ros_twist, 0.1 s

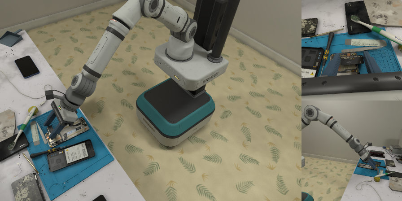R 842 116 35, 74 -5 -67, -6 -100 0, 54. Camera 836 683 748, -42 -49 -76, -79 61 4

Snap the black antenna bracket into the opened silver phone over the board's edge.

twist: {linear: {x: 0.016, y: 0.016, z: -0.007}, angular: {x: 0.00, y: 0.00, z: 0.00}}
gripper: {position: 0.051}
